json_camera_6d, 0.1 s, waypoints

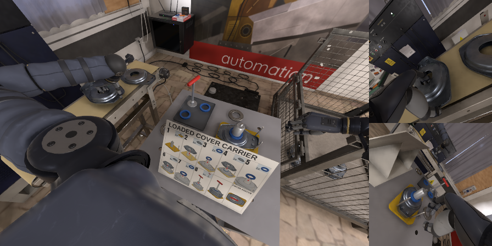R 482 35 555, -12 28 95, -91 -42 1, 22, tips 15 28 125, 24 65 126, 6 65 126, -10 40 66, -21 39 59. L -358 -149 630, -10 55 83, 92 37 -13, 65, tips 15 -8 125, 22 -88 126, 7 -87 126, -9 -40 58, -21 -39 52. Base. Head 38 54. Camera 1355, 0 -59 -81
{"right": {"position": [0.482, 0.035, 0.555], "rotation": [-0.397, 0.866, -0.305, -0.910, -0.416, 0.005], "gripper": 0.022, "thumb": [0.015, 0.028, 0.125], "index": [0.024, 0.065, 0.126], "middle": [0.006, 0.065, 0.126], "ring": [-0.010, 0.040, 0.066], "little": [-0.021, 0.039, 0.059]}, "left": {"position": [-0.358, -0.149, 0.630], "rotation": [0.376, -0.749, 0.545, 0.921, 0.368, -0.130], "gripper": 0.065, "thumb": [0.015, -0.008, 0.125], "index": [0.022, -0.088, 0.126], "middle": [0.007, -0.087, 0.126], "ring": [-0.009, -0.040, 0.058], "little": [-0.021, -0.039, 0.052]}, "base": [0.000, 0.000, 0.000], "head": [0.664, 0.942]}

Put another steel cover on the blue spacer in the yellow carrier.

{"right": {"position": [0.484, 0.037, 0.556], "rotation": [-0.398, 0.866, -0.304, -0.909, -0.416, 0.004], "gripper": 0.022, "thumb": [0.015, 0.028, 0.125], "index": [0.024, 0.064, 0.126], "middle": [0.006, 0.065, 0.126], "ring": [-0.010, 0.040, 0.066], "little": [-0.021, 0.039, 0.060]}, "left": {"position": [-0.357, -0.160, 0.613], "rotation": [0.376, -0.750, 0.544, 0.920, 0.371, -0.126], "gripper": 0.051, "thumb": [0.019, -0.055, 0.112], "index": [0.022, -0.066, 0.124], "middle": [0.006, -0.064, 0.120], "ring": [-0.010, -0.041, 0.058], "little": [-0.021, -0.039, 0.052]}, "base": [0.000, 0.000, -0.001], "head": [0.660, 0.939]}
